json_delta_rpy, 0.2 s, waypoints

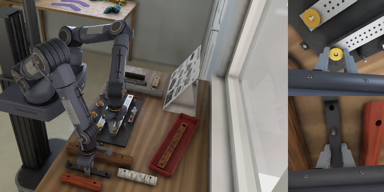R 391 -379 0, 0 1 -100, 0 -100 -1, 22. L 427 -145 45, 0 0 -100, 59 80 0, 27. Base. Camera 686 -1027 910, -12 80 -58, 97 21 9

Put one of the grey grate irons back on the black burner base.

{"right": {"position": {"x": 0.2, "y": 1.3, "z": 2.0}, "rotation": {"roll": 0.1, "pitch": 0.0, "yaw": 0.0}, "grip": 0.00}, "left": {"position": {"x": -0.5, "y": -0.8, "z": -0.8}, "rotation": {"roll": 0.1, "pitch": 0.0, "yaw": 0.0}, "grip": 0.00}, "base": {"forward": -0.1, "left": 0.1, "turn_left": 0.0}}
